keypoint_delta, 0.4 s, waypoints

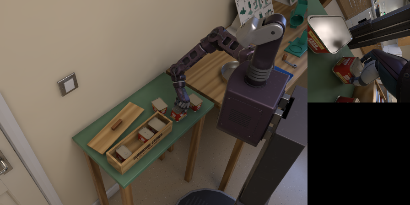R 136 1103 968, -33 90 -29, 66 0 -75, 28, tips 13 11 105, 12 66 105, 5 37 54, -8 33 49, -17 33 45. Base. Camera 2039, 0 74 68, 100 0 0

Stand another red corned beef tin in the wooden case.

R497429480500498512468498525t501522496i502479496m500500499r499501498l500501499 B500500500
